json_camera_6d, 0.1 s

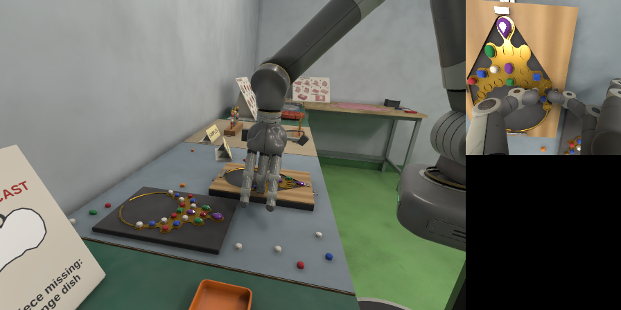R 81 83 692, -4 94 33, -22 31 -93, 14, tips 0 -20 157, 30 123 159, 0 17 160, -30 121 160. Base. Camera 1134, 5 -94 -33
{"arm": {"position": [0.081, 0.083, 0.692], "rotation": [0.976, 0.112, -0.189, -0.215, 0.312, -0.926], "gripper": 0.014, "thumb": [0.000, -0.020, 0.157], "index": [0.030, 0.123, 0.159], "middle": [0.000, 0.017, 0.160], "ring": [-0.030, 0.121, 0.160]}, "base": [0.000, 0.000, 0.000]}

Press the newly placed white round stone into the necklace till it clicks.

{"arm": {"position": [0.080, 0.092, 0.694], "rotation": [0.976, 0.108, -0.189, -0.214, 0.313, -0.925], "gripper": 0.014, "thumb": [0.000, -0.020, 0.158], "index": [0.030, 0.124, 0.158], "middle": [0.000, 0.017, 0.160], "ring": [-0.030, 0.124, 0.158]}, "base": [0.000, 0.000, 0.000]}
